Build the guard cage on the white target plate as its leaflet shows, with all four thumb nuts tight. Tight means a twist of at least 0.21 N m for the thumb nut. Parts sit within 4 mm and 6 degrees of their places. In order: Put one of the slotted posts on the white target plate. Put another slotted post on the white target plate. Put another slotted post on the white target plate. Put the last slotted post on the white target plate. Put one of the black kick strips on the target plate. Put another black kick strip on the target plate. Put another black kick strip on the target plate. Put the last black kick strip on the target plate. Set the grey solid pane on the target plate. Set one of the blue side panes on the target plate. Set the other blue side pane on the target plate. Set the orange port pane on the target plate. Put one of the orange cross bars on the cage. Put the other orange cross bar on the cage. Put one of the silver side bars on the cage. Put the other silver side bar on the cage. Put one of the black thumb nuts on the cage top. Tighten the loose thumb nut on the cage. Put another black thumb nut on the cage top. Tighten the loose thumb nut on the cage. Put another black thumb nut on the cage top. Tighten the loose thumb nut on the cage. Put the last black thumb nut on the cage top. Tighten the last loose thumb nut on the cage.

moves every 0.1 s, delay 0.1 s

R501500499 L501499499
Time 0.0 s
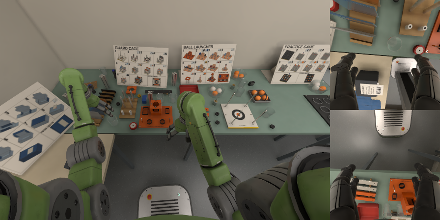C554 R523650316500600500400500494126t518426647i518574647m482574647r482426647e548615248 L407650349500600500600500506126t518574647i518426647m482426647r482574647e434614281

R501497499 L501496499
R500490499e500491501 L500490499e500491501
R500482499e500483501 L500482499e500484501
R501476499e500477501 L501476498e500478501
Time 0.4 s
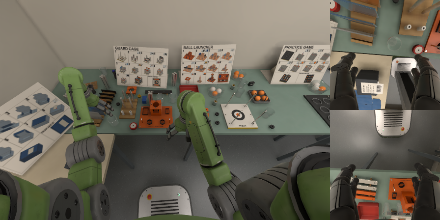C554 R523649316500600500400500494126t518426647i518574647m482574647r482426647e548615248 L407649349500600500600500506126t518574647i518426647m482426647r482574647e434614281

R501476499e500477501 L501475498e500476500
R501477499e500478501 L501477499e500477501
R501478499e500478500 L501478499e500478501
R501479499e500479500 L501479499e500480501
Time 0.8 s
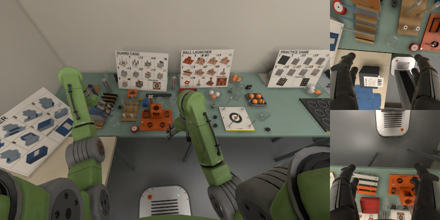C554 R523649316500600500400500494126t518426647i518574647m482574647r482426647e548615249 L407649349500600500600500506126t518574647i518426647m482426647r482574647e433614281

R500484499e500484500 L501484499e501484500
R500492499e500492500 L501492499e500491500
Re500498500 Le500497500
L500499499
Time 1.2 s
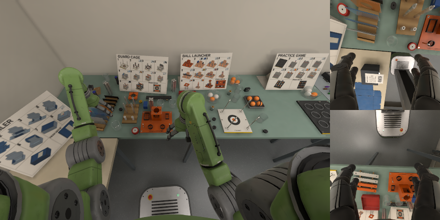C554 R523649316500600500400500494126t518426647i518574647m482574647r482426647e548614248 L407649349500600500600500506126t518574647i518426647m482426647r482574647e434613281

hold
hold
hold
B504500500
B512501500
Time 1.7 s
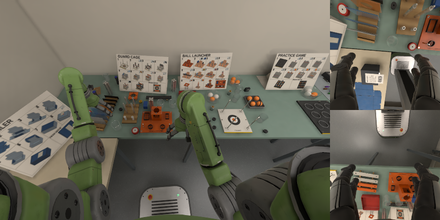C554 R523649316500600500400500494126t518426647i518574647m482574647r482426647e548614248 L407649349500600500600500506126t518574647i518426647m482426647r482574647e434612281

B521502500
B529502500
B536502500
B542503500
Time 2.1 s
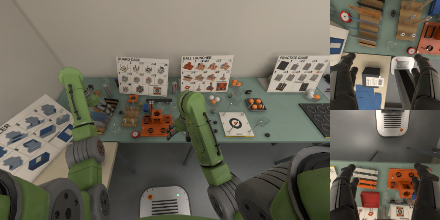C554 R523649317500600500400500494126t518426647i518574647m482574647r482426647e548614248 L407649350500600501600500506126t518574647i518426647m482426647r482574647e434613281

B547504500
B551504500
B553504500
B554504500
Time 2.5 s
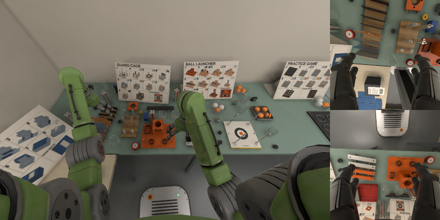C554 R523649316500600500400500494126t518426647i518574647m482574647r482426647e548614246 L407649349500600500600500506126t518574647i518426647m482426647r482574647e434613279

B553504500
B549503500
B545503500
B540503500
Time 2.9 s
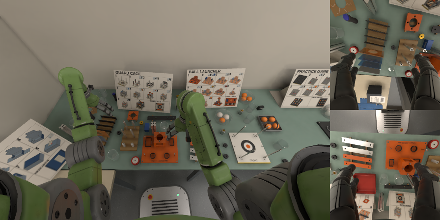C554 R523649315500600500400500494126t518426647i518574647m482574647r482426647e548614245 L407650348500600500600500506126t518574647i518426647m482426647r482574647e434612278

B533502500
B525501500
B517501500
B509501500
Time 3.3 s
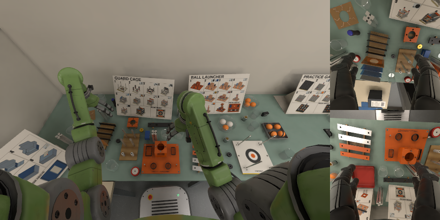C554 R523649315500600500400500494126t518426647i518574647m482574647r482426647e548614245 L407649348500600500600500506126t518574647i518426647m482426647r482574647e434612278

hold
hold
hold
hold
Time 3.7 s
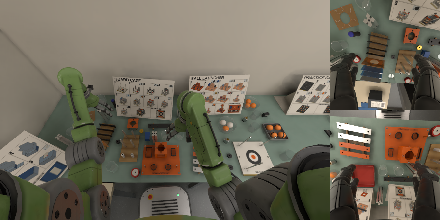C554 R523649316500600500400500494126t518426647i518574647m482574647r482426647e548614248 L407649349500600500600500506126t518574647i518426647m482426647r482574647e434612281

hold
hold
hold
hold
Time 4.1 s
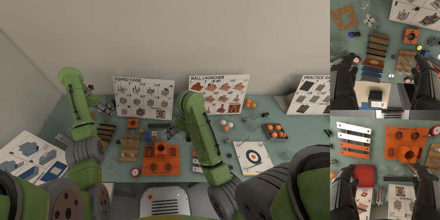C554 R523649316500600500400500494126t518426647i518574647m482574647r482426647e548614248 L407649349500600500600500506126t518574647i518426647m482426647r482574647e434612281

hold
R497500507t500504500i500496500m500496500r500504500 L496498492t500496500i500504500m500504500r500496500
R491501519t500509500i500491500m500491500r500509500 L489497484t500490500i500510500m500510500r500490500e497496490
R482503535500499500500t500512500i500489500m500489500r500511500 L478495473t500488500i500512500m500512500r500488500
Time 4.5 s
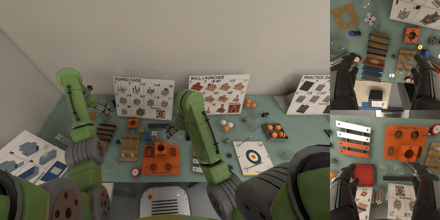C554 R521650319500600500400500494126t518429647i518571647m482571647r482429647e547614250 L405649347500600500600500506126t518571647i518429647m482429647r482571647e433613281

R473505545500498500500t500510500i500489500m500489500r500511500 L468494462t500490500i500511500m500511500r500489500
R461514538501496500500t500507500i500489500m500489500r500511500e478506541 L462494455t500493500i500511500m500511500r500489500
R450523523502493501500t500505500i500489500m500489500r500511500e477509528 L459493452t500495500i500511500m500511500r500489500
R446529510502491501500t500505500i500489500m500489500r500511500 L459492449t500495500i500511500m500511500r500489500
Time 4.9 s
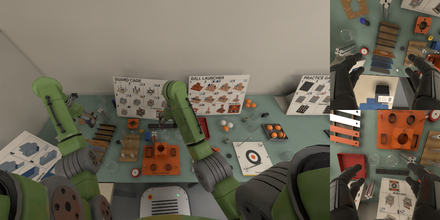C554 R511654333501600498400501491102t518440647i518559647m482559647r482441647e539615267 L393648333500600501600500506102t518559647i518442647m482442647r482558647e431612270

R450530503502491501500t500506500i500489500m500489500r500511500 L460491448t500494500i500511500m500511500r500489500e492486479
R463525501502493501500t500507500i500489500m500489500r500511500 L460491449t500493500i500511500m500511500r500489500e491485481
R477517500502495502500t500508500i500489500m500489500r500511500 L460492450t500492500i500511500m500511500r500489500e489491485
R490508500t500509500i500489500m500489500r500511500 L461492451t500491500i500512500m500512500r500488500e486495487
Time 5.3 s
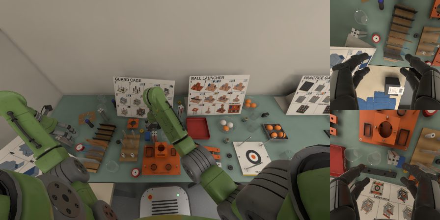C554 R489666337501600499403501478079t518449647i518544647m482544647r482456647e531620274 L373643309500600501600500506078t518551647i518457647m482457647r482543647e428608261

R498502500t500509500i500488500m500488500r500512500 L461491451t500491500i500512500m500512500r500488500e484495488
Rt500509500i500488500m500488500r500512500 L462491450t500491500i500510500m500510500r500490500e482494489
Rt500509500i500487500m500487500r500513500 L463492449t500491500i500505500m500505500r500495500
Rt500512500i500494500m500494500r500506500 L466492449t500488500i500504500m500504500r500496500
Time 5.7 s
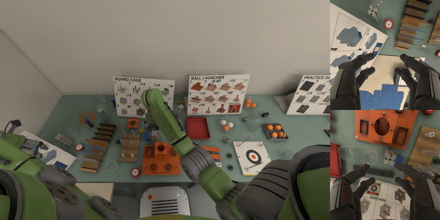C554 R487668337500600500403500477054t518460647i518530647m482530647r482470647e529621274 L356640288500600501600500506054t518540647i518469647m482469647r482531647e421605255

Rt500512499i500494499m500494499r500506499 L472493453t500497499i500505499m500505499r500495499
Rt500512500 L481494464t500491498i500517496m500517496r500483496
Rt500505498i500489497m500489497r500511497 L489496477t500496500i500500499m500500499r500500499
Rt500501500i500499500m500499500r500501500 L496497489t500493499i500505499m500505499r500495499
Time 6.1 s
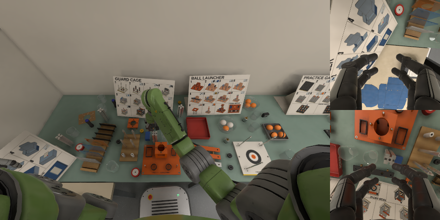C554 R488668338500600501403500477034t518473647i518523646m482523646r482477646e530622275 L345638272501600501600499506040t518532646i518476646m482476646r482524646e414603250

Rt500502500i500498500m500498500r500501500 Lt500500501i500492502m500492502r500508502
Rt500510498i500492497m500492497r500508497
Rt500501501i500503501m500503501r500497501
Rt500499500
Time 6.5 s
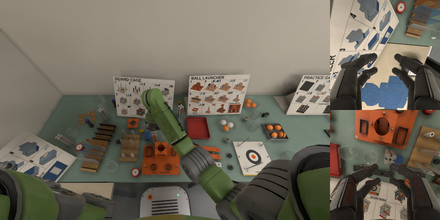C554 R487668338500600500403500477019t518481645i518516644m482516644r482484644e530622274 L344638269500600500600500506038t518528647i518474647m482474647r482526647e413603249

Rt500497501
R501499498
R502499498r500499500 L502498498
R502499498
